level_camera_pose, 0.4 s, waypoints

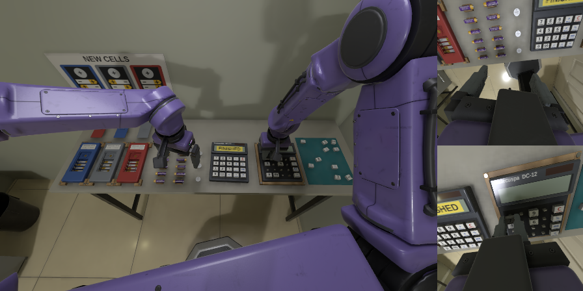R 197 596 356, 0 100 -1, 100 0 -1, 19. L -117 468 270, 0 100 0, 95 0 -31, 94. Base. Camera 649, 0 83 56, 100 0 0
R549649339500600499600500499019 L471617317500600500595500469094 B500500500

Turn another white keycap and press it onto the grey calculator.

R549649339500600499600500499000 L471617318500600500595500470094
